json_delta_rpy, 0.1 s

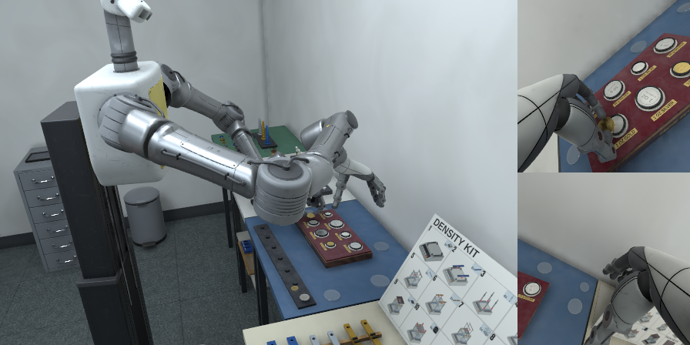R 647 -115 273, 0 0 -100, 100 0 0, 104, tips 9 -10 133, 25 112 135, 7 113 135, -11 113 131. L 572 198 63, 1 -1 -100, -100 -5 -1, 12, tips 16 -31 123, 19 -70 124, 7 -48 68, -11 -47 61. Base. Camera 335 -1167 851, 4 91 -40, 100 -7 -6

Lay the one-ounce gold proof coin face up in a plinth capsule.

{"left": {"position": {"x": 0.1, "y": 0.5, "z": -0.1}, "grip": 0.00, "thumb": {"thumb_x": 0.0, "thumb_y": 1.0, "thumb_z": 0.5}}}
